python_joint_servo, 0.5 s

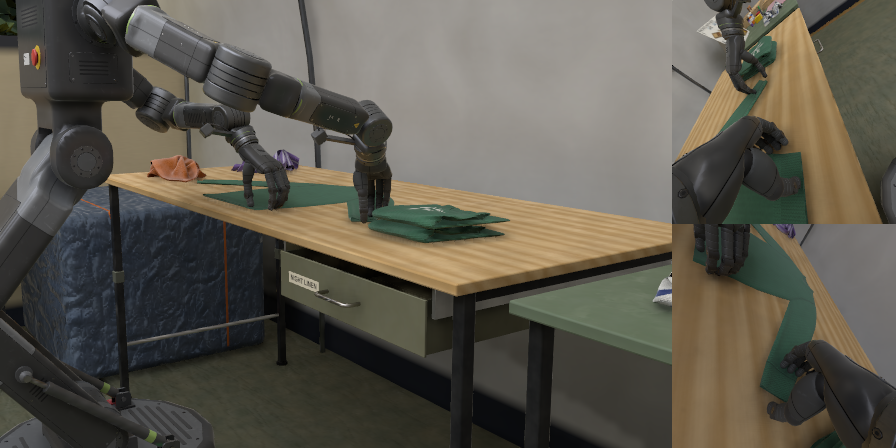R joints 37 63 -50 76 103 -51 -59, 467 -401 796, 0 0 -100, 63 78 0, 54, tips 15 12 124, 21 82 126, 4 82 125, -12 83 122, -27 84 109. L joints 53 10 -84 93 44 -54 13, 362 -138 795, 0 0 -100, -35 94 0, 51, tips 15 -14 125, 21 -80 125, 4 -80 125, -12 -80 122, -27 -82 109. Torso joints 322. Base. Camera -466 -1696 1062, 54 82 -18, 83 -55 0
right.servo_j([0.648, 1.097, -0.875, 1.325, 1.801, -0.889, -1.032])
right.gripper.move(0.054)
right.move_thumb(0.015, 0.012, 0.124)
right.move_index(0.021, 0.082, 0.126)
right.move_middle(0.004, 0.082, 0.125)
right.move_ring(-0.012, 0.083, 0.122)
right.move_little(-0.027, 0.084, 0.109)
left.servo_j([0.924, 0.182, -1.466, 1.623, 0.776, -0.940, 0.232])
left.gripper.move(0.051)
left.move_thumb(0.015, -0.014, 0.125)
left.move_index(0.021, -0.080, 0.125)
left.move_middle(0.004, -0.080, 0.125)
left.move_ring(-0.012, -0.080, 0.122)
left.move_little(-0.027, -0.082, 0.109)
torso.move(0.322)
base.move(0.000, 0.000, 0.000)

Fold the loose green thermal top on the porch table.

right.servo_j([0.643, 1.088, -0.874, 1.311, 1.802, -0.886, -1.044])
right.move_thumb(0.015, 0.012, 0.125)
right.move_middle(0.004, 0.081, 0.125)
right.move_little(-0.027, 0.085, 0.109)
left.servo_j([0.920, 0.180, -1.468, 1.613, 0.774, -0.933, 0.227])
left.gripper.move(0.050)
left.move_thumb(0.015, -0.015, 0.124)
